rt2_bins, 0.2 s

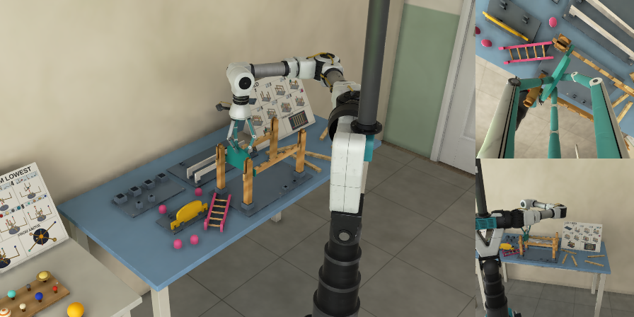R 443 -334 216, 3 3 -100, -48 -87 -4, 16, tips 0 -9 198, 15 8 199, -16 7 199. Base. Camera -20 1441 1296, 22 -83 -52, -97 -25 0

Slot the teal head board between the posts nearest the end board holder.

0 128 128 128 128 128 128 253 128 126 129 129 131 129 128 131 129 128 128 128
